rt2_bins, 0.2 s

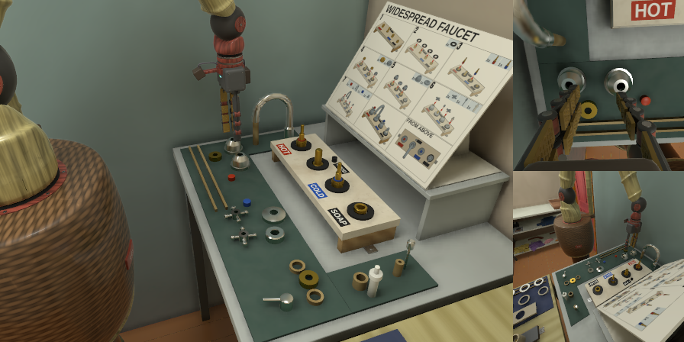R 429 375 95, 1 -1 -100, 23 -97 1, 50. Camera 398 -597 599, 8 83 -55, 100 -10 -1

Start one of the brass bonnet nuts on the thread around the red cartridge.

0 101 133 109 128 128 128 158
